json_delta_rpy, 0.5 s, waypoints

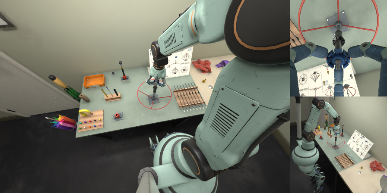R 390 60 251, 2 -1 -100, 80 60 1, 39, tips 0 -28 131, 24 12 131, -24 14 132. Base. Camera 35 199 774, 45 -8 -89, -18 -98 0

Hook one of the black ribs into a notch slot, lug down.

{"arm": {"position": {"x": 0.6, "y": -0.3, "z": 40.6}, "grip": 0.34, "thumb": {"thumb_x": 0.0, "thumb_y": -4.0, "thumb_z": 1.0}, "index": {"index_x": 4.0, "index_y": 4.0, "index_z": 1.0}, "middle": {"middle_x": -4.0, "middle_y": 2.0, "middle_z": 1.0}}, "base": {"forward": -0.1, "left": 0.0, "turn_left": 0.0}}
